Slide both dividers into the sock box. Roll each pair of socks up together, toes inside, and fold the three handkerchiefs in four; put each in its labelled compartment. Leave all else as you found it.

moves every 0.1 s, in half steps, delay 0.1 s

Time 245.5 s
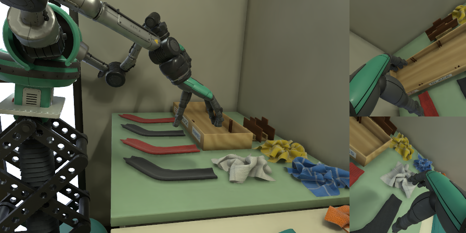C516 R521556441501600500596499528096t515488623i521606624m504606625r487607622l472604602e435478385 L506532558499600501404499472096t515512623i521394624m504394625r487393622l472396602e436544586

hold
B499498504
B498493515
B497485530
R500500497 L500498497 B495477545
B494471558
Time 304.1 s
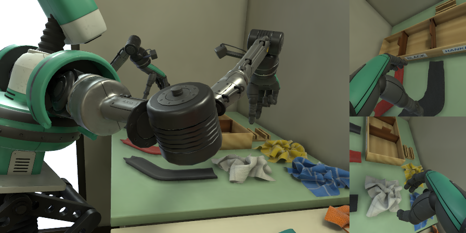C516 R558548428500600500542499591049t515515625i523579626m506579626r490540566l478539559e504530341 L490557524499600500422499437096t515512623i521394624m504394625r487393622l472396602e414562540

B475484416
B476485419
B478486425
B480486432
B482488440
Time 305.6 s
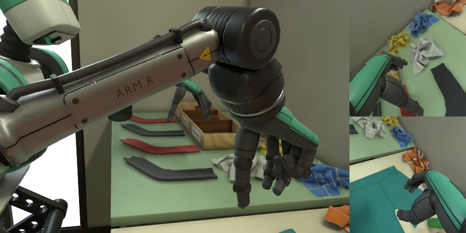C516 R532548335500600500578500562049t515515625i523579626m506579626r490540566l478539559e445530282 L515557451499600501402500479096t515512623i521394624m504394625r487393622l472396602e455562500

hold
hold
R499492502 L499492502
R497478500e496476499 L497476500e495480496
R496458499501500498500e488448499 L497458498500500497500e488466489
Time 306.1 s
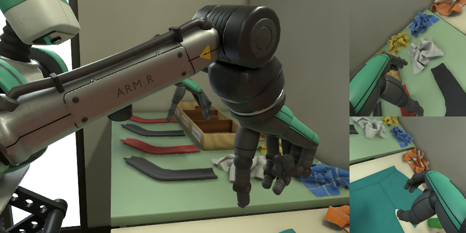C516 R532547335500600500578499562049t515515625i523579626m506579626r490540566l478539559e445530282 L515556451499600501402500479096t515512623i521394624m504394625r487393622l472396602e455561500

R496442499e484422498 L497442498e484454481
R496436499500500497500e484412501 L494440498e488456476
R497450500e486416502 L497448500e487458480
R502456501e486420502 L502458501e485460484
R502462501e488422503 L504462501e483460485
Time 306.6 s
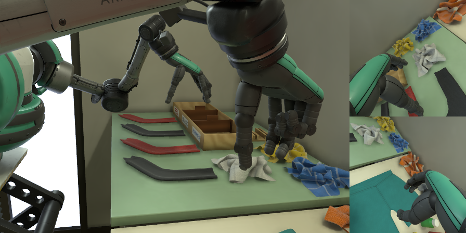C516 R532534334502600500578499562049t515515625i523579626m506579626r490540566l478539559e442512282 L514542451501600501402501479096t515512623i521394624m504394625r487393622l472396602e452551496

R500460500e489420504 L502460501e485460484
R500462500e489422504 L500462500e483464483
R503472500500500500500e492426504 L500472500502500501500e480470483
R503490500500500503500e496450505 Le486486482
L503502500
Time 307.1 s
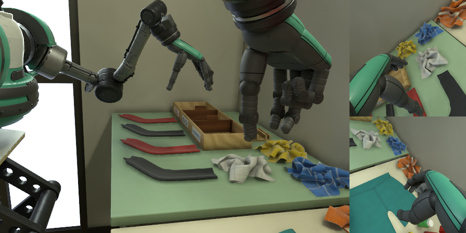C516 R532525334501600500578499562049t515515625i523579626m506579626r490540566l478539559e439492283 L515533451500600501402500479096t515512623i521394624m504394625r487393622l472396602e448542492

R502506501 L503506500499500502500
hold
hold
hold
hold
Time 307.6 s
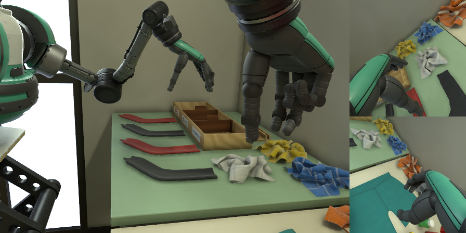C516 R533526335500600500578500562049t515515625i523579626m506579626r490540566l478539559e439490284 L515534451499600501402499479096t515512623i521394624m504394625r487393622l472396602e447542491

Li501500500r500505501
Lm501500500r500528499l501515506
Li502500500m502500500r501560478l505546502
Lr502558452l507563477
Lr504532448l506546454
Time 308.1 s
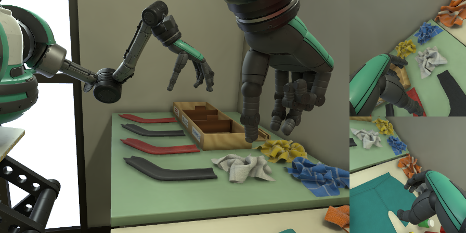C516 R533526335500600500578500562049t515515625i523579626m506579626r490540566l478539559e439490284 L515534451499600501402499479096t515512623i523395624m505394625r486443610l474430608e447542491

Lr502507468l503516460
Ll501501482
Lr500500498l500498495
L494502508500502500500t500496501i500507501m500504500r500500499l501500496
L482508531500508500500t500490501i500513501m500510500e471496546
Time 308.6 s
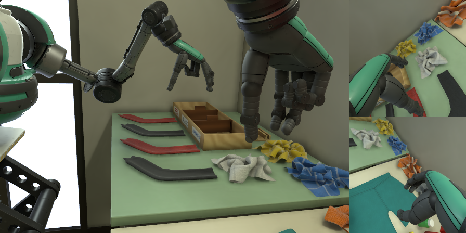C516 R532526335500600500578500562049t515515625i523579626m506579626r490540566l478539559e439490284 L515534451499600501402499479096t515512623i523395624m506394625r490460567l478461562e447542491

L471516553500512500500t500489501i501514501m500512500e449490579
L466520567500514500500t500488500i501511500m500512500e437492585
L464522565500516500500t500488500i500511500m500512500e434506568
L464520565498516499500t500487500i500511500m500512500
L464520565499516502500t500487500i500509500m500512500
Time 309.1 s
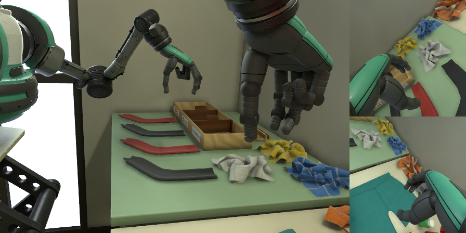C516 R532526335500600500578500562049t515515625i523579626m506579626r490540566l478539559e439490284 L508538464500600501400500491065t515494624i524416626m506412625r490460566l479461560e436541506

L463522570499516502500t500496500m500505500
L462522571500516500500t500497500i500503500m500505500
L463524574500518500500t500501500m500501500
L460524577500518500500t500492499i499505499m500504499r500499499l500500499
L459526579499518502500t500497500i500500499m500501500r500499500l500499500
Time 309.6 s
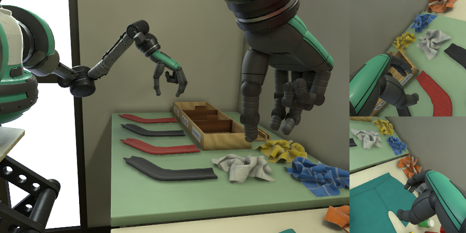C516 R532526335500600501578499562049t515515625i523579626m506579626r490540566l478539559e439490284 L499544482500600501400500505048t515486624i524423626m506422625r490460566l479461560e416543517

L456526580500518500500t500494500i500502500m500504500r500500499l500500499
L458526581500518500500t500502500i500497500m501500500r500500501l500500501
L457526582500518500500e422498507
L457526582499520502500i500498500m500498500e435510497
L455526581499520502500t500501500e446518490
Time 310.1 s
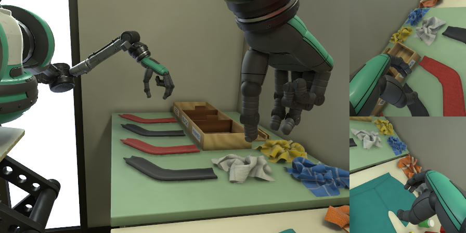C516 R532526335500600501578499562049t515515625i523579626m506579626r490540566l478539559e439490284 L488551502501600500402500522044t515483624i523423625m507424625r490460566l479461560e394542523

L457526582500520500500
L457528582500518500500
L456530580502518501500
L455534571502520501500
L455540564502522501500
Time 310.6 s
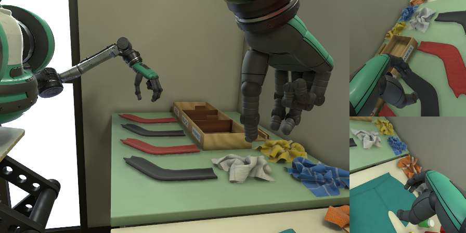C516 R532526335500600500578499562049t515515625i523579626m506579626r490540566l478539559e439490284 L477557522501600500407501538046t515484624i524423625m506423625r490460567l479461560e383546520

L454546558500524503500
L454548553502524501500
L455548551502522501500
L456548547500522500500
L458546546500522500500
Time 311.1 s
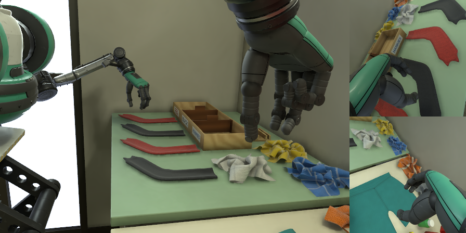C516 R532526335500600500578499562049t515515625i523579626m506579626r490540566l478539559e439490284 L466569536501600500417501555046t515484624i524423625m506423625r490460567l479461560e378549517

L460546545502522501500
L460544545502520501500
L458544543500520503500
L465538537500516500500
L480520520500510500500
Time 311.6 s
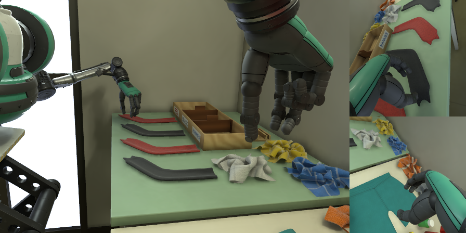C516 R532526335500600500578499562049t515515625i523579626m506579626r490540566l478539559e439490284 L455580547500600500428501569046t515484624i524423625m506423625r490460567l479461560e376549517

hold
L500498500
hold
hold
L500516503
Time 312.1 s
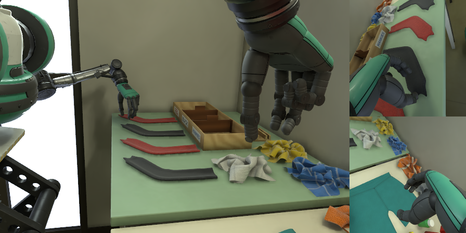C516 R532526335500600500578499562049t515515625i523579626m506579626r490540566l478539559e439490284 L454582549501600500430501571046t515484624i524423625m506423625r490460567l479461560e376548517

L500530503
L500540503
L502538501
L502526501
hold
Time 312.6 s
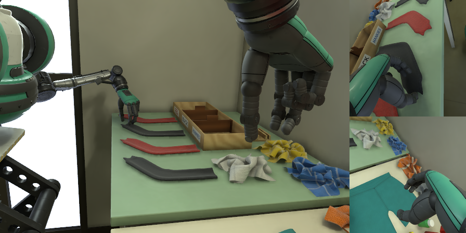C516 R532526335500600500578500562049t515515625i523579626m506579626r490540566l478539559e439490284 L454590549500600499430501571046t515484624i524423625m506423625r490460567l479461560e377550517

hold
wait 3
L498502499
L498506499
L500508500
L500510500
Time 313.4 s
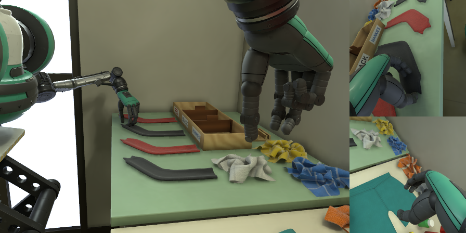C516 R532526335500600500578500562049t515515625i523579626m506579626r490540566l478539559e439490284 L454591549500600500430501571046t515484624i524423625m506423625r490460567l479461560e377550516

L500510500
L498510499
L500510500
L500500500
hold
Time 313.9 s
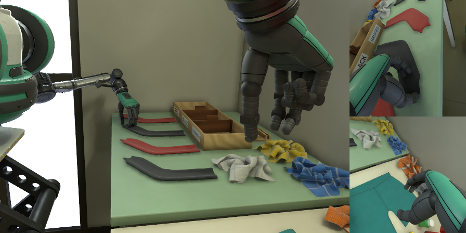C516 R532526334500600501578499562049t515515625i523579626m506579626r490540566l478539559e439490284 L454592549501600499430501571045t515484624i524423625m506423625r490460567l479461560e377551516

hold
Lm501500501
hold
Li500500501
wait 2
L500504500m500499500
hold
Lt500497500i500503499m499502500
Lr500500499l500500499
L499504502t500491499i500506499m500505499r500500497l500500498
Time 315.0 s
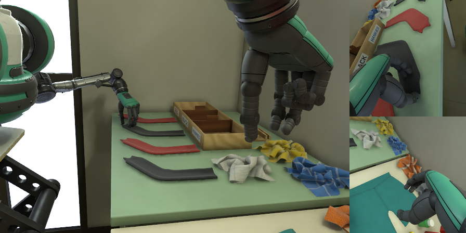C516 R532526334500600500578499562049t515515625i523579626m506579626r490540566l478539559e439490284 L454592549501600499430501571043t515482624i524425625m506424625r490460567l479461560e377551516

L499504502t500499500i500501500m500501500r499500500l500500499
Lt500495500i500502500m500503500r500500499
Lt500494500i500504500m500504500r500500497l501500497
L500506500t500492499m500504499r500500497
Lt501487497i499508499m500507498r500500497
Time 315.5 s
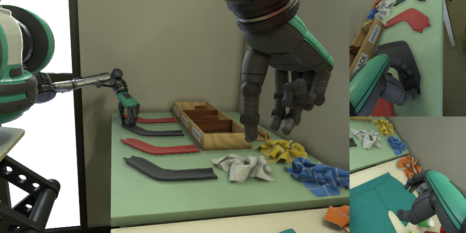C516 R532526334500600500578499562049t515515625i523579626m506579626r490540566l478539559e439490284 L454592549501600499430501571030t515474624i524429625m506429625r490460563l479461557e377551516

Lt501488497i499508499m500507499r500500497l500499498
L499504502t501490498i499508499m500507499l500499498
L499504502t500492498i499507499m500506499r500500497l500499498
Lt500492498i500507499m500506499r500499497l500499498
Lt501491497i500507498m500506498l500499498
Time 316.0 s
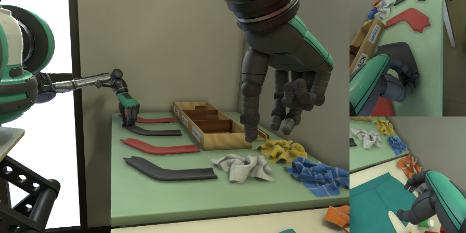C516 R532526335500600500578499562049t515515625i523579626m506579626r490540566l478539559e439490284 L454592549501600499430501571004t516459620i522439624m506439623r490460559l479460554e377551516

L497504500t501493498i500506499m500506499l500499498
Lt500496499m500504500r499499499
L500504500t500499500i500503500m500501500r499499499
L500506500t500498500i499504500m500502500
Lr500499499
Lt500494498i499504499m499504499
L499506502t501485494i499509497m499508497r500499500
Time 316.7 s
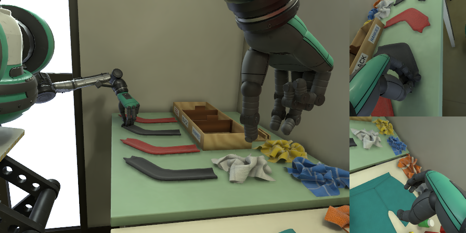C516 R532526334500600500578499562049t515515625i523579626m506579626r490540566l478539559e439490284 L454592549501600499430501571000t516458621i523443624m506444623r490458556l478458551e377551516

Lt502481492i498511496m499510496
Lt503475487i498515494m499512494
Lt503474486i497516493m499513493r500500499
L500504500i497517493m500513493
Lt503474486
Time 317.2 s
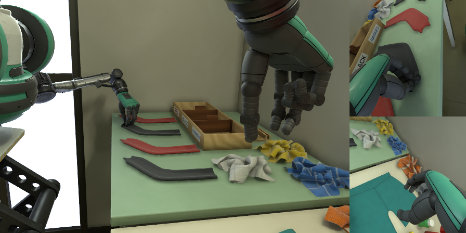C516 R532526334500600500578499562049t515515625i523579626m506579626r490540566l478539559e439490284 L454592549501600499430501571000t516456621i523443624m503447622r490457556l478458551e377551516

hold
Lt504473485m500513493
Li497518492r500499500
hold
Lt503472485
hold
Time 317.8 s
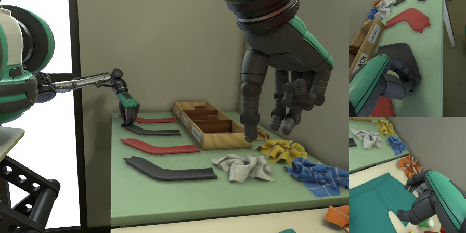C516 R532526334500600500578499562049t515515625i523579626m506579626r490540566l478539559e439490284 L454592549501600500430501571000t518456622i524444625m507447623r490457556l478459551e377551516

L500494500
L503474500502502501500m498514492
L507454498i495519492
L510442497502500501500
L514442495t503472484
L516442495
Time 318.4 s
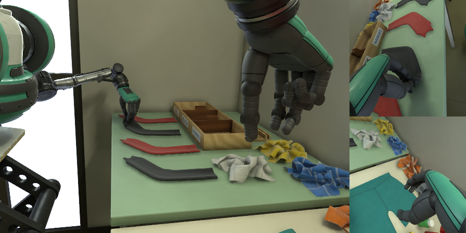C516 R532525335500600500578500562049t515515625i523579626m506579626r490540566l478539559e439490284 L455585549500600500430500572000t517456622i518442625m505447623r490457556l478459551e377549517

L519442494
L522442494
L526442492
L529438491
L529436491
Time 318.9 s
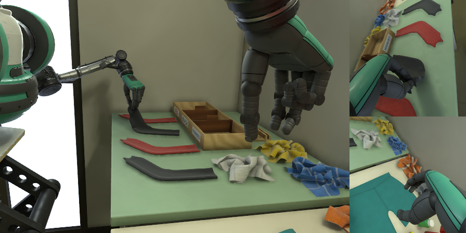C516 R532525335500600500578500562049t515515625i523579626m506579626r490540566l478539559e439490284 L460571547500600501430499572000t517456622i517443625m505447623r490457556l478459551e381544521

L526436492
L529436491
L529432491
L530434490
L531436488
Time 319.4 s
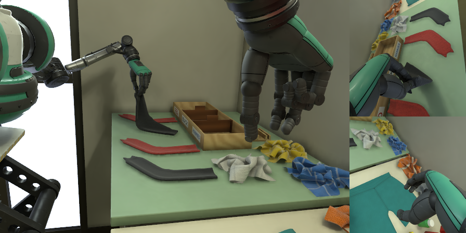C516 R532526335500600500578500562049t515515625i523579626m506579626r490540566l478539559e439490284 L467554545499600501430499572000t517456622i517443625m505447623r490457556l478459551e387536526

L534438488e525454516
L535438486500502500500
L535440486
L533444485
L533446485
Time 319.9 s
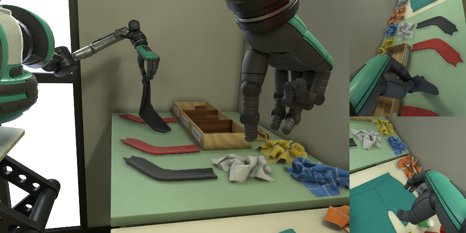C516 R532525335500600500578500562049t515515625i523579626m506579626r490540566l478539559e439490284 L476539542499600501431499572000t517456622i517443625m505447623r490457556l478459551e395526529

L533448485
L531448485
L530450487e537476497
L527450487e537472497
L527452487e538472496
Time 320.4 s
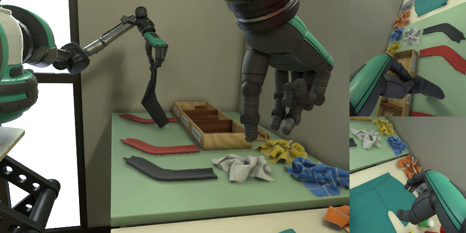C516 R532526335500600500578500562049t515515625i523579626m506579626r490540566l478539559e439490284 L484526538499600500431499572000t517456622i517443625m505447623r490457556l478459551e407522529

L521462488e531480495
L512480494501500498500e514490498
Le502496501
hold
hold
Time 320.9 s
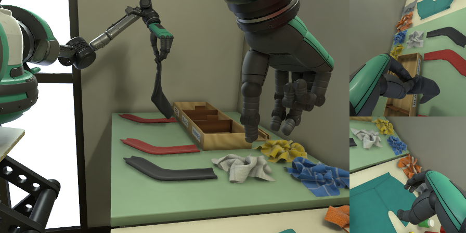C516 R533526335500600500578500562049t515515625i523579626m506579626r490540566l478539559e439490284 L488519536500600500431499572000t517456622i517443625m505447623r490457556l478459551e412517528

hold
hold
hold
hold
hold
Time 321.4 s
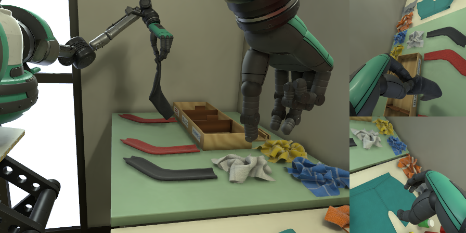C516 R532526335500600500578500562049t515515625i523579626m506579626r490540566l478539559e439490284 L488519536500600500430500572000t517456622i517443625m505447623r490457556l478459551e412517528

hold
hold
hold
hold
hold
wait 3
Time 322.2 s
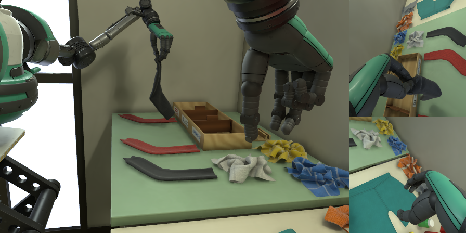C516 R532526335500600500578500562049t515515625i523579626m506579626r490540566l478539559e439490284 L488519536500600500430500572000t517456622i517443625m505447623r490457556l478459551e412517528

hold
hold
hold
hold
hold
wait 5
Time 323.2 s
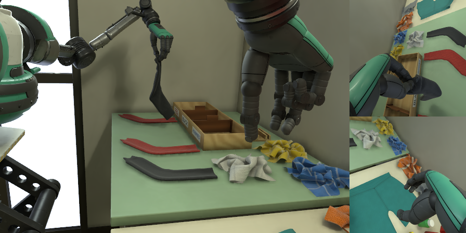C516 R532526335500600500578500562049t515515625i523579626m506579626r490540566l478539559e439490284 L488519536500600500430500572000t517456622i517443625m505447623r490457556l478459551e412517528

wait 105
L505498484e496496502
L511498466e492492504
L512498454
L512498454
L513498452
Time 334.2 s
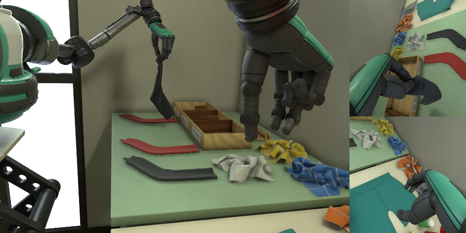C516 R532526335500600500578500562049t515515625i523579626m506579626r490540566l478539559e439490284 L490519530500600501430499572000t517456622i517443625m505447623r490457556l478459551e411517529

L513498452
L514498451
L514496451
L515498449
L515498449
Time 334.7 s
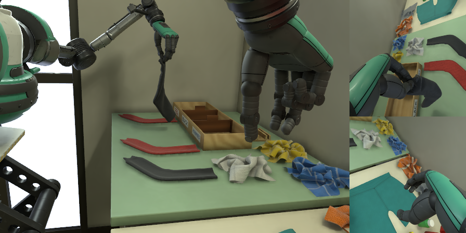C516 R532526335500600500578500562049t515515625i523579626m506579626r490540566l478539559e439490284 L493518518500600501430499572000t517456622i517443625m505447623r490457556l478459551e413518528

L515498449
L514496448
L515496446
L516496445
L516496442
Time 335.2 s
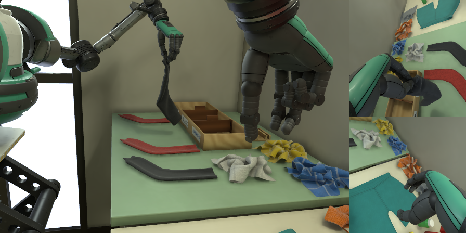C516 R532526335500600500578500562049t515515625i523579626m506579626r490540566l478539559e439490284 L497518505500600501430499572000t517456622i517443625m505447623r490457556l478459551e417520526

L516498442
L516498442
L516498442
L517496440
L518496441
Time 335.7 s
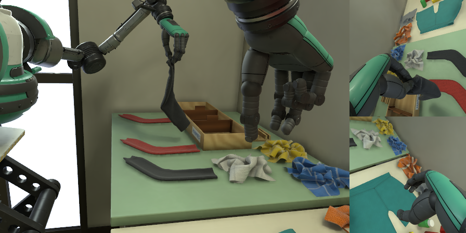C516 R532526335500600500578500562049t515515625i523579626m506579626r490540566l478539559e439490284 L501517490500600501430499572000t517456622i517443625m505447623r490457556l478459551e424521523

L520498440
L521502441
L521502441e529498481
L523504442e529496481
L523504442
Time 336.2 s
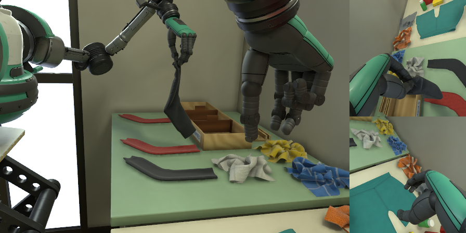C516 R532526335500600500578500562049t515515625i523579626m506579626r490540566l478539559e439490284 L507518475499600501430499572000t517456622i517443625m505447623r490457556l478459551e432522518

L523506442
L523506442
L524506443
L523504445
L523504445
